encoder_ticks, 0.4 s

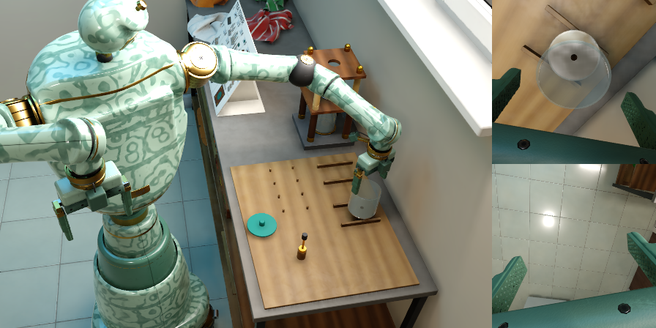R joints 134 37 -105 97 -99 119 -163, 429 -180 497, 1 0 -100, 0 100 0, 110. L joints 57 74 -65 61 114 -90 15, 407 632 152, 1 -1 -100, -5 100 -1, 110. Torso joints 410. Base. Camera 1130 -309 1314, -59 40 -70, 53 85 3
3573,2467,856,3149,926,3402,195,110,2694,2885,1314,2738,3339,1020,2216,110,410,0,0,2048

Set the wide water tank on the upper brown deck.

3573,2467,855,3149,926,3402,195,110,2688,2883,1313,2736,3334,1033,2209,110,410,0,0,2048
